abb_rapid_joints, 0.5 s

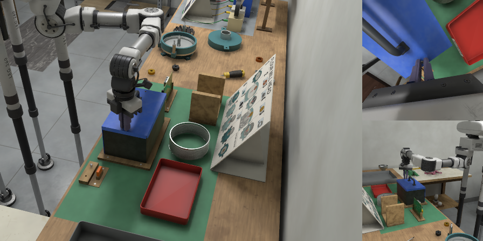R joints -32 92 85 112 87 94 -155, 664 -184 156, 1 0 -100, 97 -24 1, 8. Torso joints 641. Base. Camera 1191 -964 967, -30 71 -64, 90 44 7
MoveAbsJ [-32.4,91.6,85.4,111.6,87.1,93.6,-155.3], vmax, fine, tool0;
g_MoveTo 7.6;
Set_torso [640.8];
Set_base [0.0,0.0,0.0];

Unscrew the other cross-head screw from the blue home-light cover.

MoveAbsJ [-32.4,91.5,85.4,111.7,87.1,93.5,-155.2], vmax, fine, tool0;
g_MoveTo 22.6;
Set_base [-0.1,0.0,0.0];
